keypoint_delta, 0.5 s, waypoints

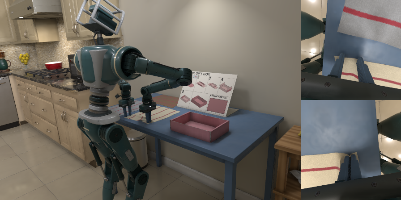R -48 561 1451, 0 100 -1, -72 0 -70, 3. L -202 561 1605, 0 100 0, 72 -1 69, 30. Base. Camera 1374, -2 28 96, 100 7 0

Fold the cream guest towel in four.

R501502499503500504496500498 L504503504494500495508500508 B500500500
